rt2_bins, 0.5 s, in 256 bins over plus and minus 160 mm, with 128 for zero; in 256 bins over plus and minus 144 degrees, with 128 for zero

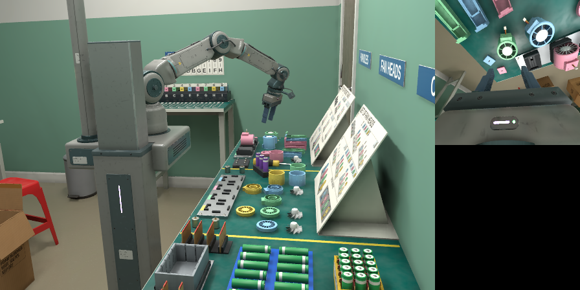R 600 -385 916, 9 25 -96, -94 35 1, 60. Base. Camera -1332 -553 1285, 95 20 -24, 20 -98 -4

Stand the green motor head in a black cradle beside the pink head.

0 125 100 111 128 128 129 115 128 128 128
